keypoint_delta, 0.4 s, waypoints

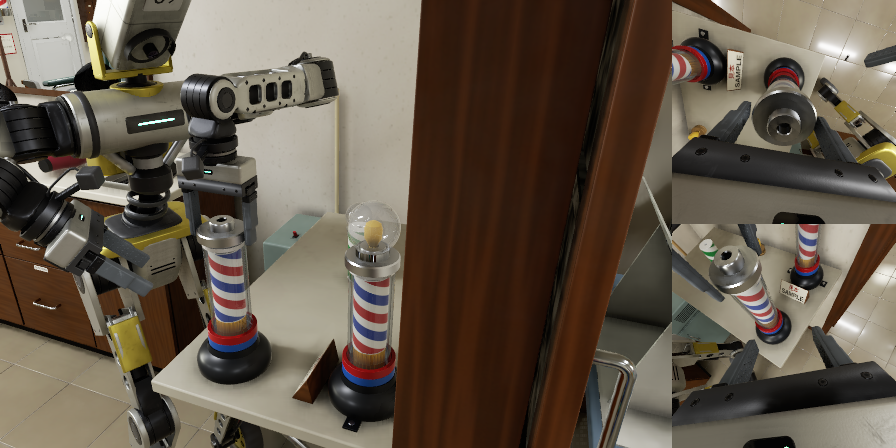R -277 363 627, 66 71 26, 37 -1 -93, 76. L -178 346 723, 0 100 0, -94 0 35, 88. Base. Camera 1399, 0 42 91, 100 0 0

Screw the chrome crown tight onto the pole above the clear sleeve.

R500500500 L500500500511499402490499597 B500500500
